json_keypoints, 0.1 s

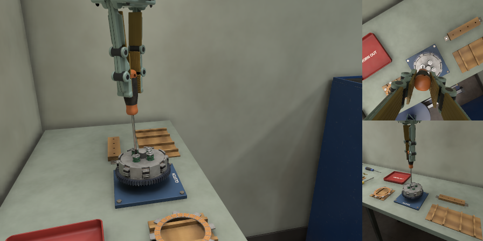R 804 11 269, 1 -1 -100, 5 -100 1, 31. Base. Camera 429 524 395, 41 -85 -32, -90 -44 0
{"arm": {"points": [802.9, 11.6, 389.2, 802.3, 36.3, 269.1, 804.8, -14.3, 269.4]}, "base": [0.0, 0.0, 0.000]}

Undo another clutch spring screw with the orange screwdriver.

{"arm": {"points": [802.0, 11.0, 387.2, 794.0, 30.5, 267.3, 810.4, -7.5, 267.1]}}
